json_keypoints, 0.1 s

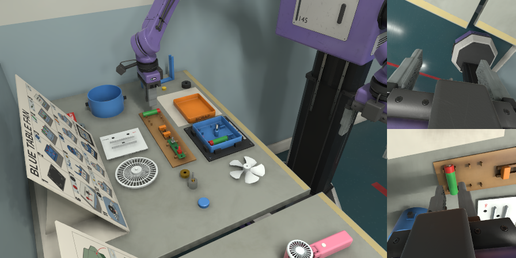R 585 -308 68, 0 0 -100, 21 98 0, 24. L 410 334 207, 0 0 -100, 0 -100 0, 94. Base. Camera 1068 515 668, -50 -61 -61, -77 63 0
{"right": {"points": [584.9, -307.3, 188.5, 580.5, -328.9, 68.5, 589.8, -286.1, 68.5]}, "left": {"points": [410.4, 334.1, 326.9, 410.2, 277.2, 206.8, 409.9, 391.2, 206.9]}, "base": [0.0, 0.0, 0.000]}

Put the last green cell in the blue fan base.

{"right": {"points": [585.8, -308.0, 172.3, 580.1, -332.3, 52.4, 592.0, -284.0, 52.3]}, "left": {"points": [410.3, 334.2, 326.8, 410.2, 277.3, 206.8, 409.8, 391.3, 206.9]}}
